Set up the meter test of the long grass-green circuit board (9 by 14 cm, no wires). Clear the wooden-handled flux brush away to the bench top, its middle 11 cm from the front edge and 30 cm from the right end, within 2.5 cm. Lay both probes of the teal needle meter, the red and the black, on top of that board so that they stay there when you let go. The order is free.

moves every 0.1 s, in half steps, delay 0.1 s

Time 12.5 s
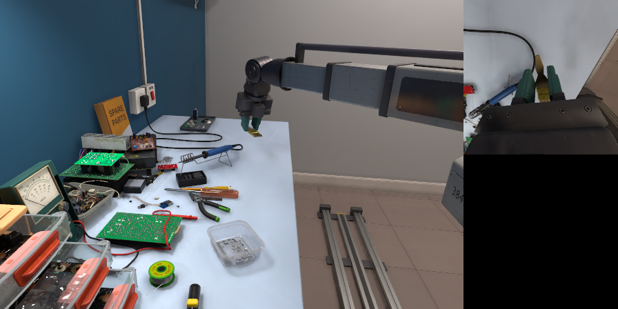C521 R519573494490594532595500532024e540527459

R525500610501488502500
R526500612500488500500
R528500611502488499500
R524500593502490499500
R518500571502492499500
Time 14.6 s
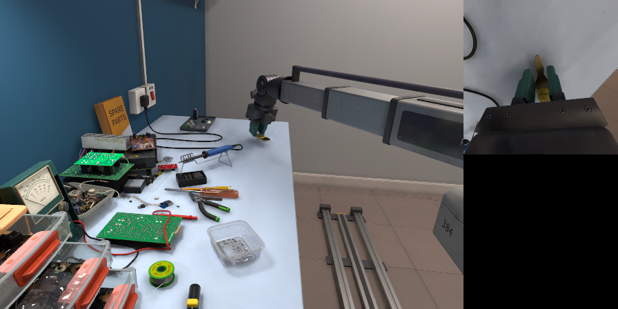C521 R528591531486595529589500545024e547544495

hold
hold
hold
hold
hold
R500500500500500500512
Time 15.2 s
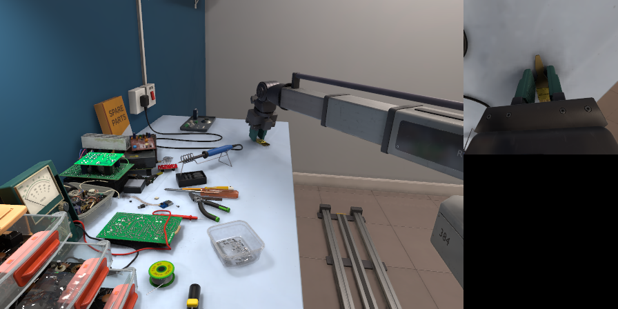C521 R528594531485594530589500545024e547548495

hold
hold
hold
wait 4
R500498500
R500486500e502488499
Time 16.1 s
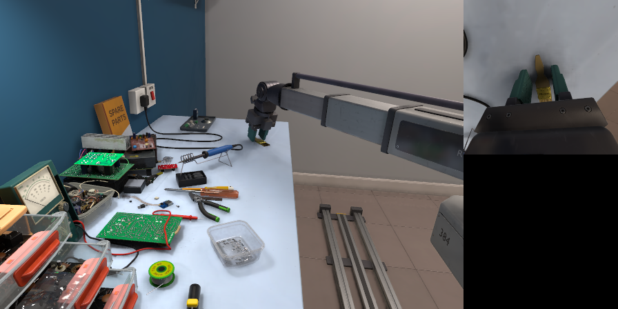C521 R528594531485594530589500545036e547548495

R500470500e502470499
R500452500e501458497
R500440500e502452496
R500438500e503450494
R500438500e502450496
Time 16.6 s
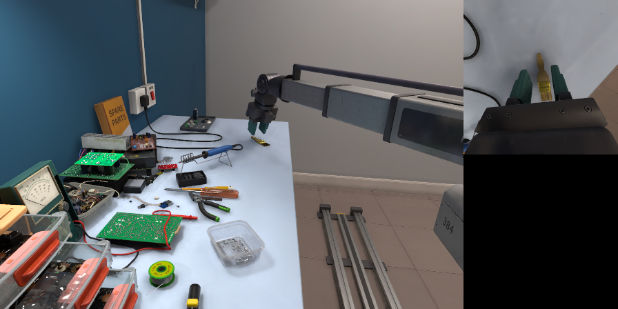C521 R528586531485594531589500545036e547539494

R500440500e502450499
R500448500e499450503
R500466500e498464504
hold
hold
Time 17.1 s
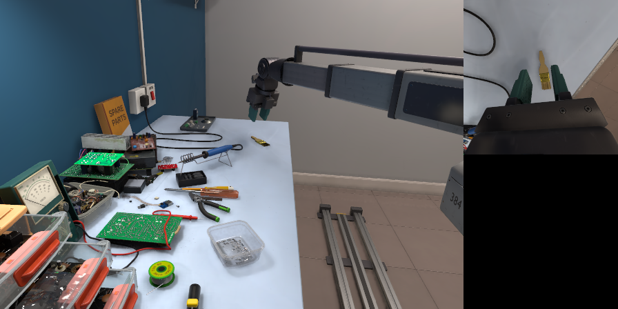C521 R528575531485594530589500545036e547529495

hold
hold
R500500496500498500496
R495500475501494502500
R487498450501490502496
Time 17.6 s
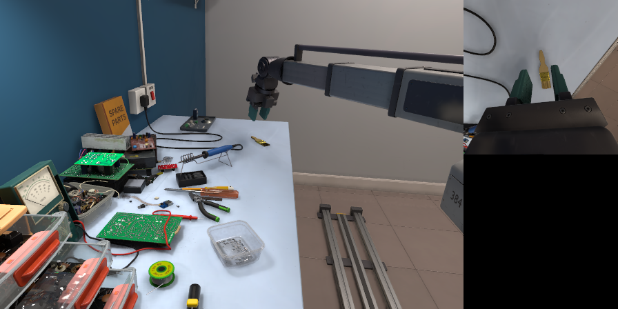C521 R528575530484594530589500546036e547529493

R478498418501484502500
R472498396501478502496
R470498385501474502500
R471498383501474502496
R471498383501476502496
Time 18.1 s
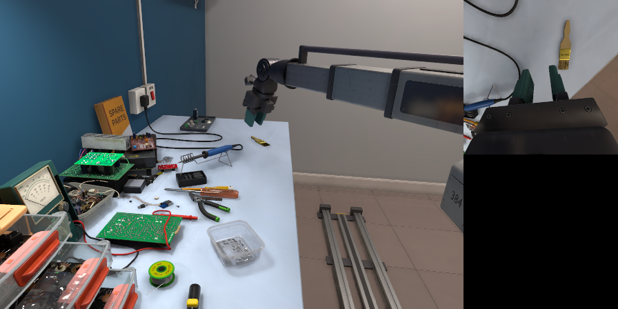C521 R521575505478593528579500561028e546529471

R471498383501476502496
R468498382502474503496
R467498383500474504496
R465498384499474503496
R464500387499476503496
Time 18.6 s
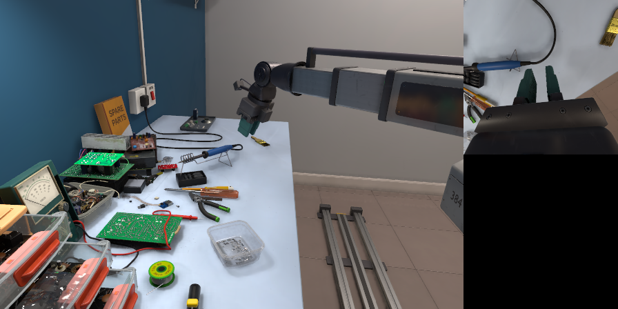C521 R514574477470592524565501576018e545529446

R462500386501474502496
R459498385499474503500
R456498384499474503500
R454498388499476503500
R450498390499476503500
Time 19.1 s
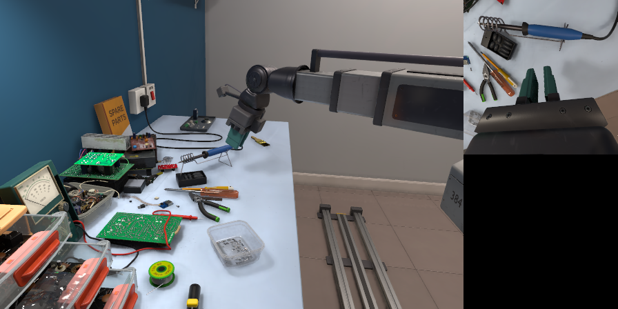C521 R504574449464592517547501588014e540529424

R448498391499474503500
R446498390500474504500
R444498391500474504500
R442498392499474503500
R441498393498474504500
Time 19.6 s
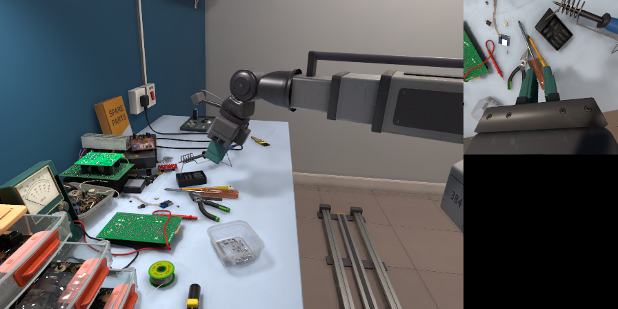C521 R491573422459591510527502596014e532529405

R441498393498476504500
R442498395498476504500
R451498411499478503500
R463498432499482503500
R478500462
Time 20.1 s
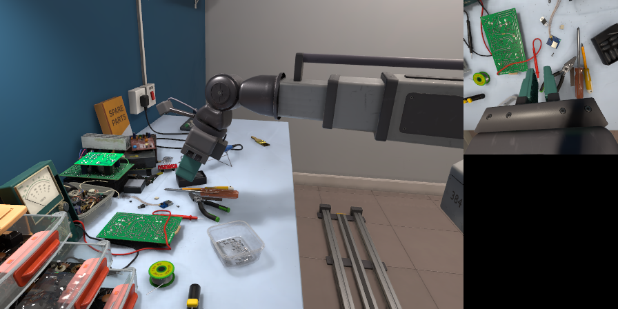C521 R478573399456590502509502600014e523529390

hold
R497500499
hold
hold
R500504500
R500514500e500514500
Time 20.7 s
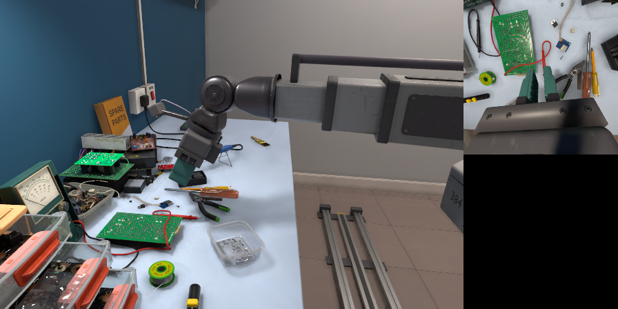C521 R477573397456590501507503600014e522529389

R500532500e498530501
R500550500e497544502
R500562500e494550501
R500562500e494550501
R500562500e496550500
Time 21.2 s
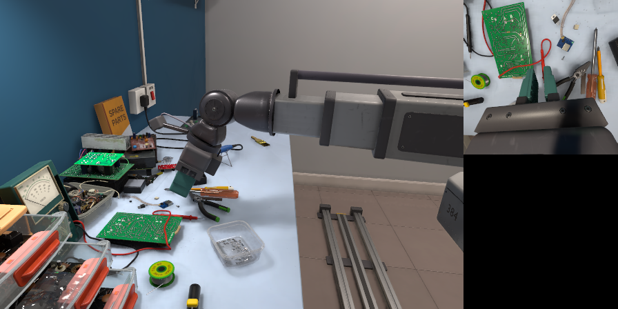C521 R477582397457590500507503600014e522539389

R500560500e498550501
R500554500e500548500
R500544500e505546501
R500526500
hold
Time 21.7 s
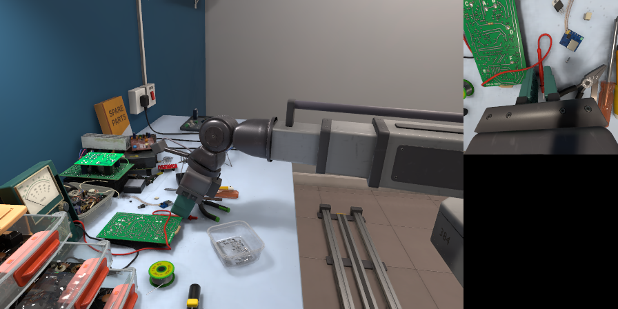C521 R477594397456590500507503600014e522551389

hold
hold
hold
hold
R500502500500500500496
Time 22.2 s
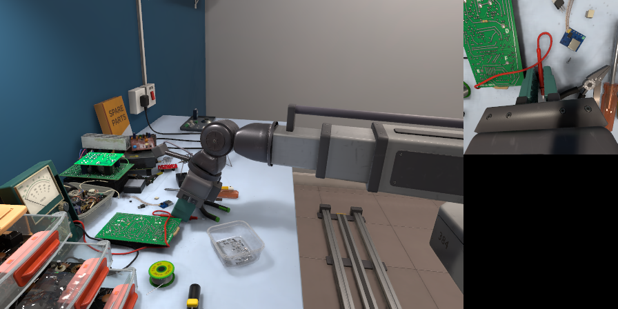C521 R477594397456590500507503600014e522550389

hold
R500500500500500500496
R500500500500500500497
hold
R500500500
hold
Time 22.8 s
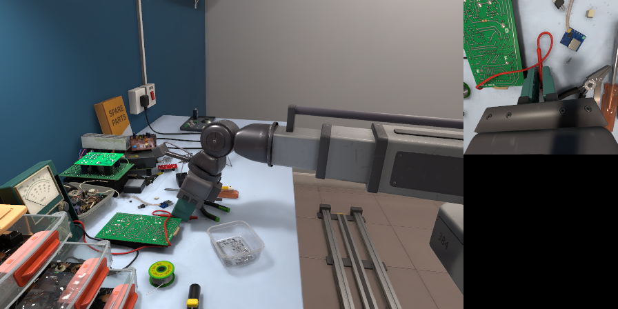C521 R477594397456590500507503600010e522551389

hold
hold
R500500500500500500497
hold
hold
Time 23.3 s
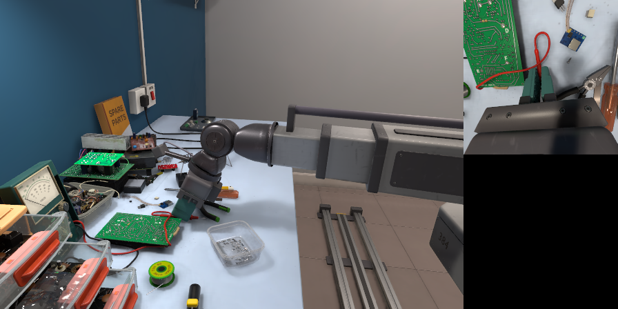C521 R477594397456590500507503600007e522551389

R500496500
R500484500e498484501
R498466501e498466501
R500452500e500454500
R500448500e500450500
R500454500e500454500
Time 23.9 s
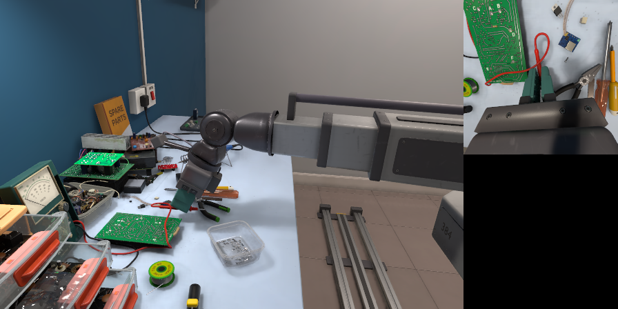C521 R477586397456590500507503600007e522543389

R500470500e498470501
hold
R500500500
hold
hold
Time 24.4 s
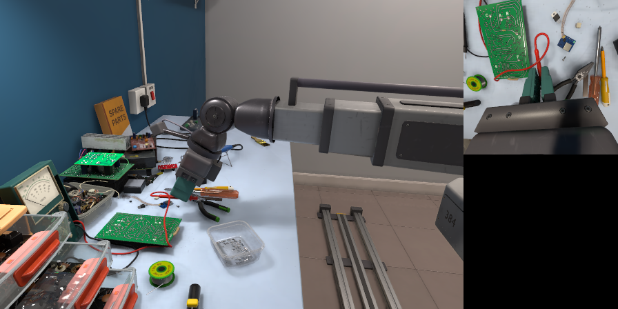C521 R477583397456590500507503600007e522539389

hold
R487500489500506500500
R471500478502512499500
R450500462504518500500
R443500454504522500500
R447500457503522501500
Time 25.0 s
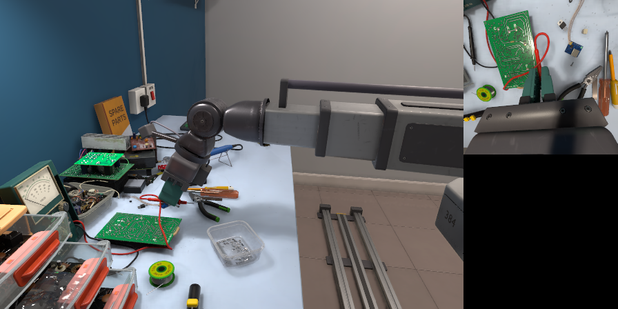C521 R469583391457590507518501598007e515539382

R459500466502518499500
R476500482
hold
hold
R502500499
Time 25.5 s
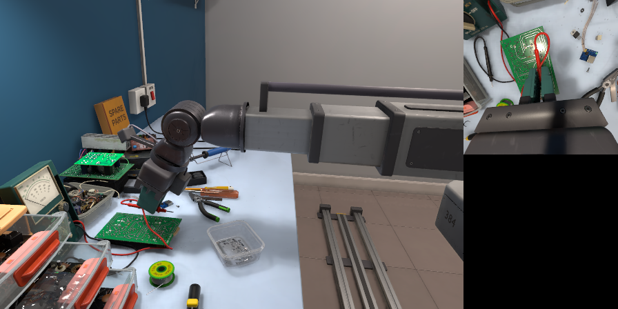C521 R463583387458590511526500597007e509539377

hold
R500504500
R500516500e500518500
R500532500e502532499
R500538500e502538499
R500530500e500530500
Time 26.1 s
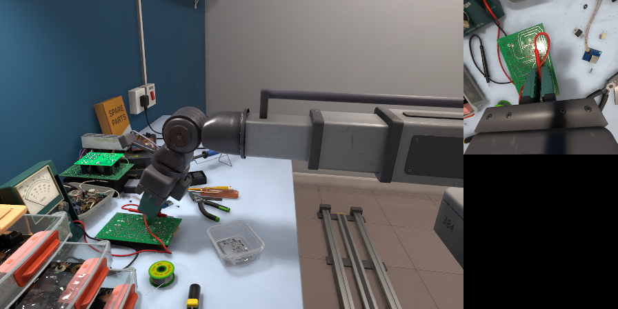C521 R464588386458590511526500597007e509544377

hold
hold
hold
R500500500500500500509
hold
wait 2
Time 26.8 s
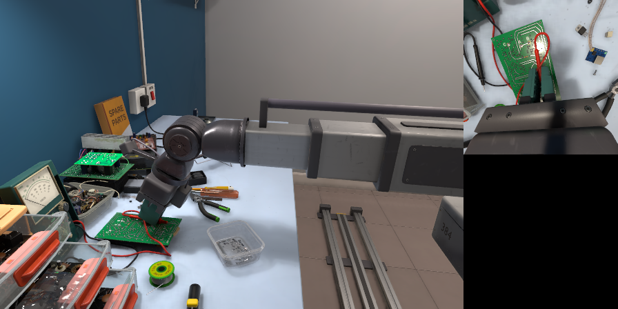C521 R464589386458590511526500597007e509545377

hold
hold
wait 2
R500498500
R500486500e500486500
R500470500e500470500
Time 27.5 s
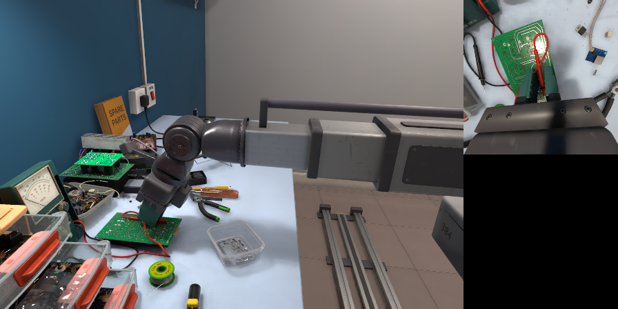C521 R464589386458590511526500597016e509545377

R500456500e500458500
R500458500e500458500
R500472500e500472500
R500488500
hold
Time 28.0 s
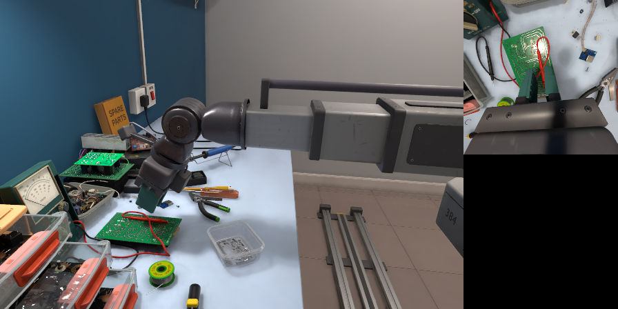C521 R464581386458590511526500597016e509537377

hold
R489504481494498497500
R476508458488496491500
R459510434480494486500
R451510420474492483500
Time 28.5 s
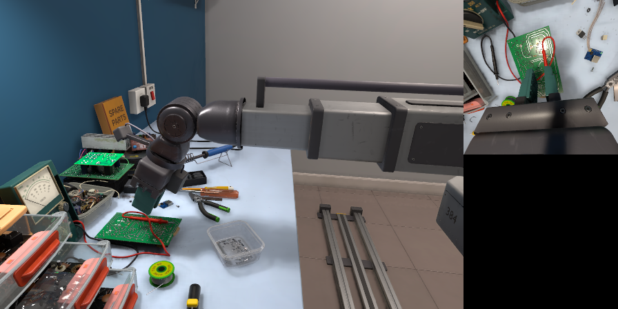C521 R462582383460591507525503597016e506537375

R448510410471492482500
R448508410471494482500
R455504422474496483500
R466500441479496487500
R481498467487498494500
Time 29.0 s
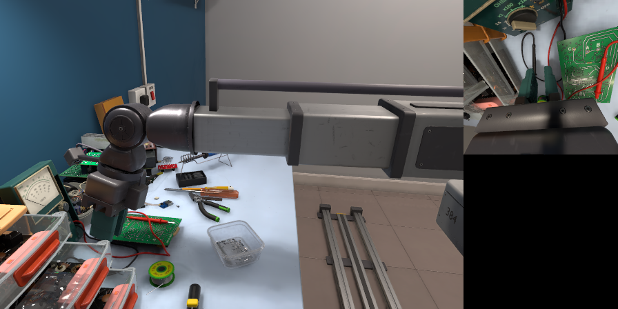C521 R449584361475595484522522595016e485537367

hold
hold
hold
R500500500
R500510500e498510501
R500526500e498526501
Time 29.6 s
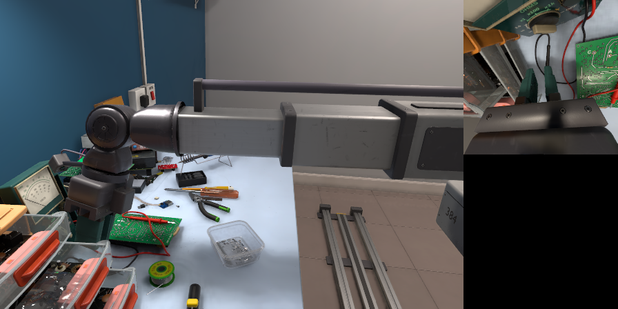C521 R447584359476595480521525594016e484538367

R500544500e497540499
R500552500e497548499
R500550500e498550501
R500536500e498536501
hold
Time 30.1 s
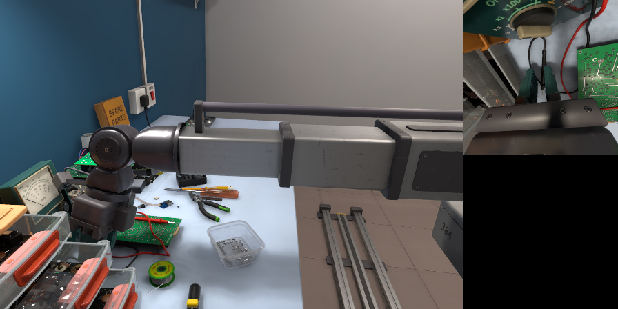C521 R447594359476595480521525594016e484548367

hold
hold
hold
R499502498499500498496
hold
R500502500500500500496
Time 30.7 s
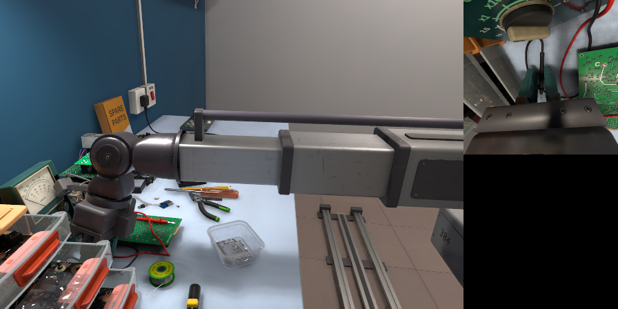C521 R447595359477595480522525594016e483548367

hold
R500500496498500501497
R500500496498500501500
hold
hold
hold
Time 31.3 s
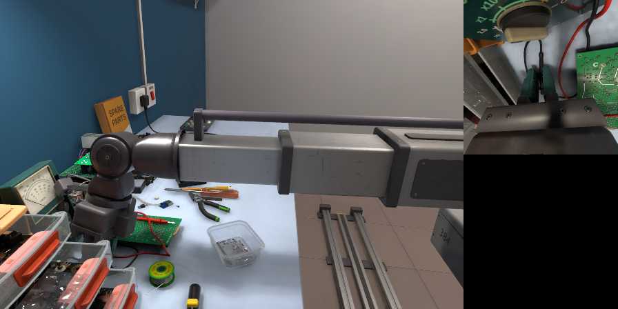C521 R447595359477595480521525595011e483548367

R499500498498500501497
hold
hold
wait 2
R499498498
R500486500e500486500
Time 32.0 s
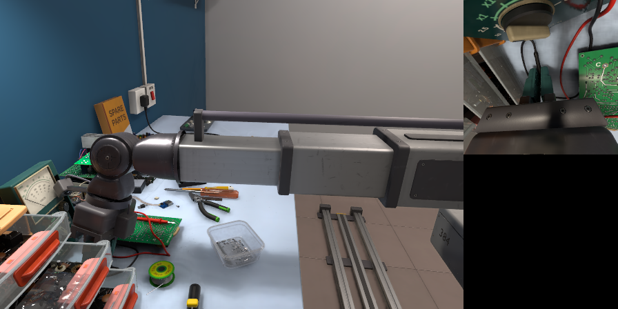C521 R447595359477595479521526594006e483548367

R500470500e500470500
R500454500e501458502
R500446500e500452500
R500450500e500450500
R500462500e500462500
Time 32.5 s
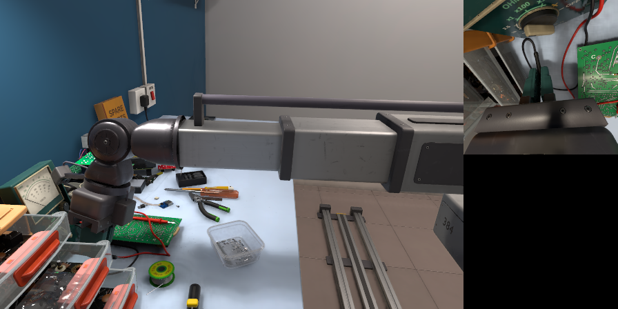C521 R447586358477595479521526594006e484539367

hold
R500496500
hold
hold
R500500504502500499500
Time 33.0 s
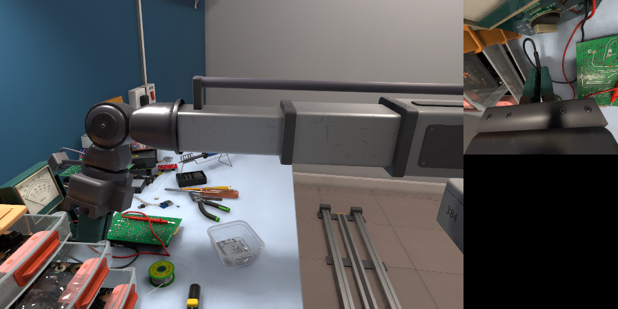C521 R447583358477595479521526594006e484536367

R504502523509502499500
R510504545516502500500
R517504573525504499500
R520504590531506498500
R518502587530506496500
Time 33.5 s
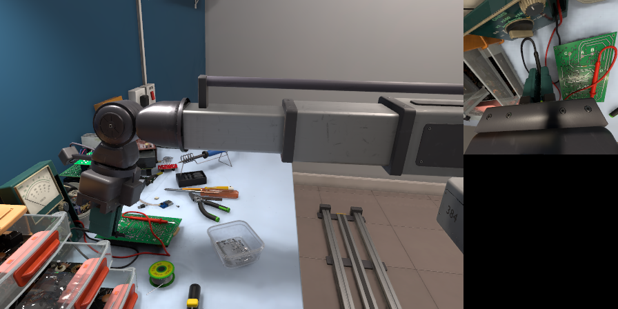C521 R449584369477597491523514596006e485536369

R516502567524506498500
R509500539513504499500
hold
hold
R499500498502500499500
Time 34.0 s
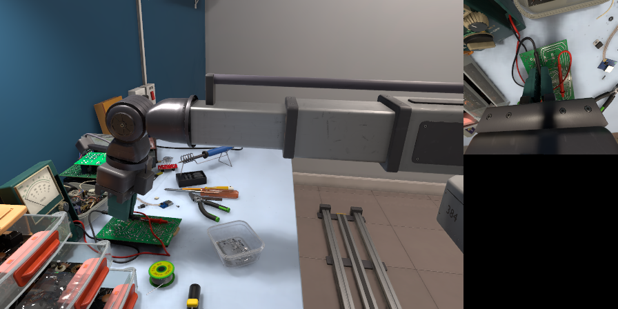C521 R452584380478597505526501596006e487536374

hold
hold
R500506500
R500518500e501518502
R500530500e501530502
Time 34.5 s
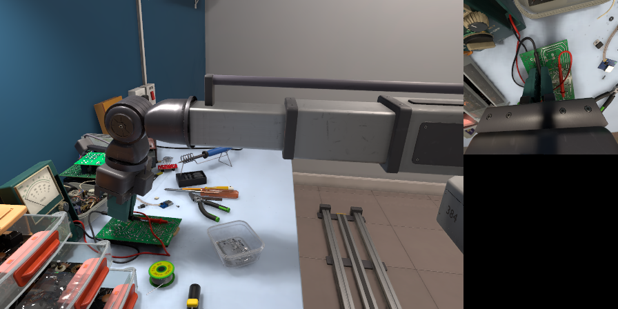C521 R452585380478597506526500596006e487537374

R500536500e501536502
R500528500e501528502
hold
hold
hold
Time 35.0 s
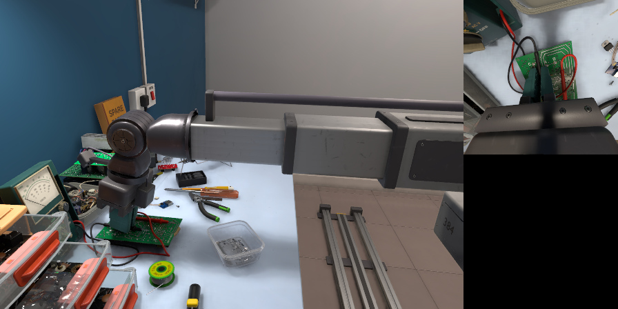C521 R452590380479598506526500596006e487543374

hold
R498500501500500500510
hold
hold
R500500500
hold
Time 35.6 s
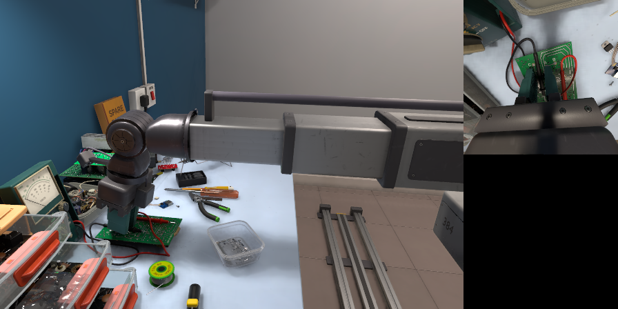C521 R452590380479598506526500596016e487542374

hold
hold
R500492500e502494499
R500478500e502478499
R500460500e502462499
R500446500e504452500
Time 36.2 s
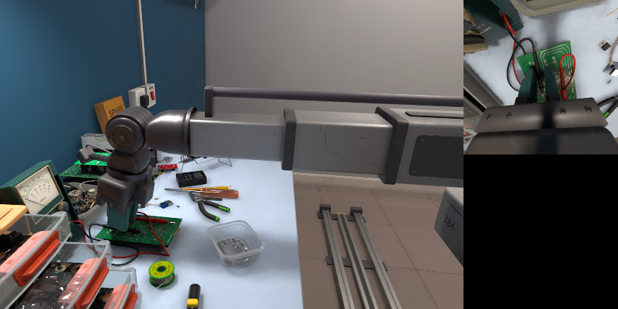C521 R452587380479597506526500596016e487541374

R500444500e504450500
R500448500e502450499
R500462500500500500500e500462500
hold
hold
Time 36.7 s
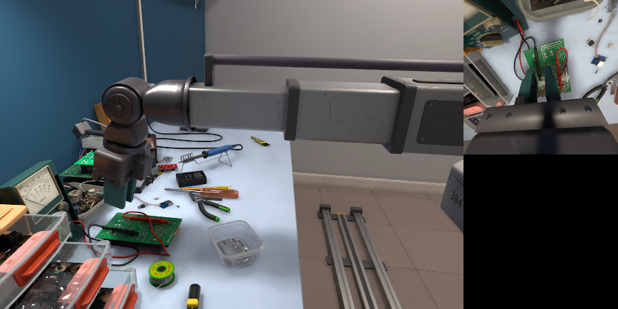C521 R452576380478597506526500596016e487529374

hold
hold
hold
hold
hold
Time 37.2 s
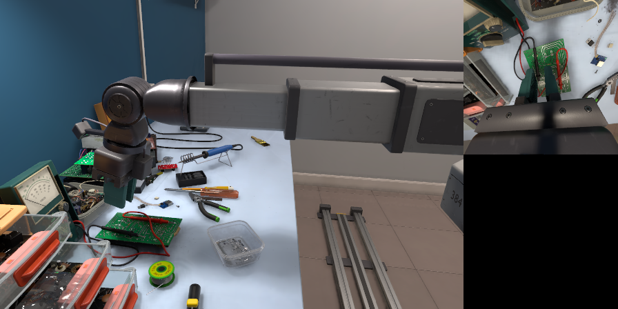C521 R452576380478597506526500596016e487529374

hold
hold
R522498494501500502540
R548498486501500506540
R580496479502500508540
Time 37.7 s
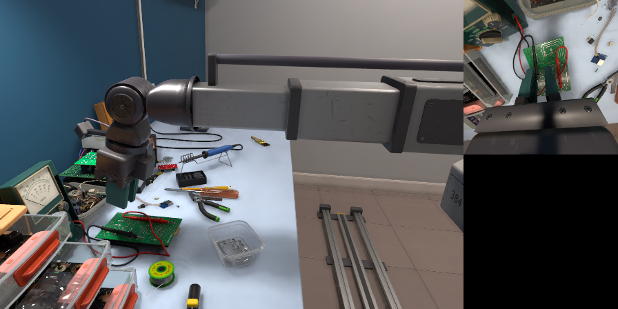C521 R456576379477597506526500596016e492529373

R596496474503500510540
R590494476503500510538
R568496481502500508500
R538498490
hold
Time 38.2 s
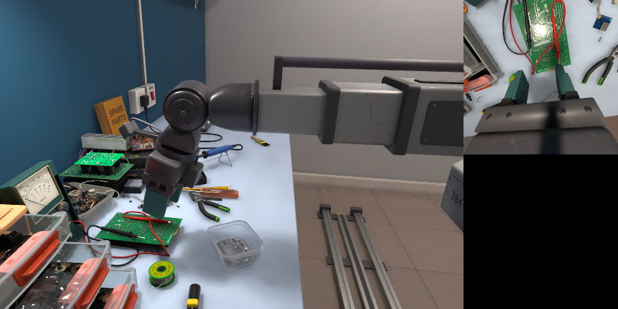C521 R474575374470595508527500596053e512529368

R502500499
hold
hold
hold
hold
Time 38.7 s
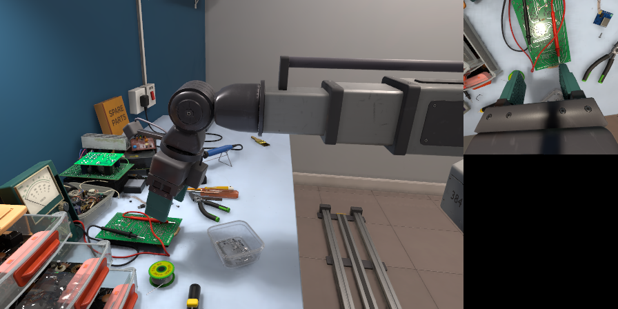C521 R475575374470595508527500596060e514529367

hold
hold
hold
